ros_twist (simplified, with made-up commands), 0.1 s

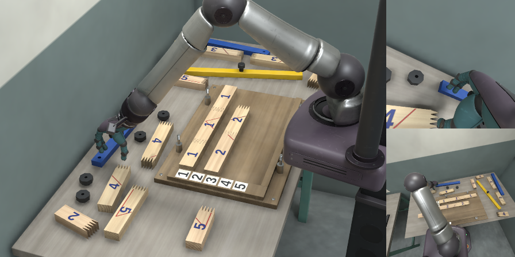R 632 221 60, 0 0 -100, 100 -8 0, 60, tips 15 9 124, 23 85 126, 6 85 125, -10 41 66, -22 39 60. Base. Camera -267 1314 1148, 40 -70 -59, -87 -49 -2

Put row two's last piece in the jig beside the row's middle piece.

twist: {linear: {x: 0.001, y: 0.187, z: 0.002}, angular: {x: 0.06, y: 0.06, z: 1.21}}
gripper: {position: 0.061}
thumb: {thumb_x: 0.000, thumb_y: 0.000, thumb_z: 0.000}
index: {index_x: 0.000, index_y: 0.000, index_z: 0.000}
middle: {middle_x: 0.000, middle_y: 0.000, middle_z: 0.000}
ring: {ring_x: 0.000, ring_y: 0.000, ring_z: 0.000}
little: {little_x: 0.000, little_y: 0.000, little_z: 0.000}
cmd_vel: {linear: {x: 0.000, y: 0.000}, angular: {z: 0.00}}
